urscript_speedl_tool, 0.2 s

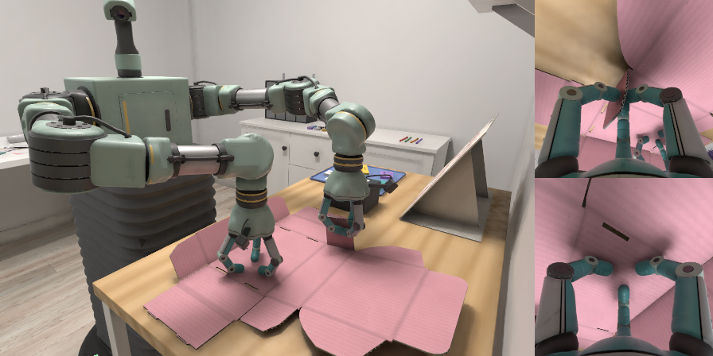R -27 393 552, 0 100 0, -79 0 61, 35, tips 0 -25 133, 22 13 133, -22 13 133. L 173 348 619, 2 100 -6, 37 -6 -93, 3, tips 0 8 133, 12 -7 132, -5 -4 133. Base. Camera 396, 0 33 94, 100 -1 0

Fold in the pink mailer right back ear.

speedl(in_tool([0.000, 0.000, 0.000, 0.00, 0.00, 0.00]), a=5) # right
rq_move(178) # right
set_thumb([0.000, 0.000, 0.000]) # right
set_index([0.000, 0.000, 0.000]) # right
set_middle([0.000, 0.000, 0.000]) # right
speedl(in_tool([0.005, -0.004, -0.002, 0.00, 0.00, 0.00]), a=5) # left
rq_move(255) # left
set_thumb([0.000, -0.007, -0.003]) # left
set_index([-0.010, 0.005, 0.000]) # left
set_middle([0.006, 0.007, 0.001]) # left
set_base([0.000, 0.000, 0.00])
